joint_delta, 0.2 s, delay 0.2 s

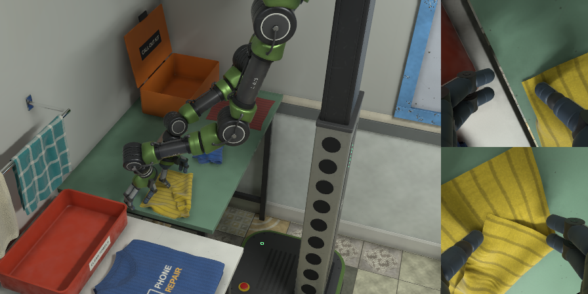R joints -48 29 38 15 -44 148, 429 178 28, -7 -23 -97, -30 -92 24, 70, tips 0 -44 145, 12 43 147, -12 43 146. L joints 22 10 66 20 -93 33, 495 351 25, 23 14 -96, -49 -84 -24, 45, tips 0 32 146, 12 -30 147, -12 -30 147. Torso joints 799. Base. Camera -278 1647 1401, 27 -75 -60, -94 -34 1

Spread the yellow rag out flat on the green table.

R497467555493479511501t500499500i500500500m500500500 L498499496498506500507t500506501m500500500 B500500500
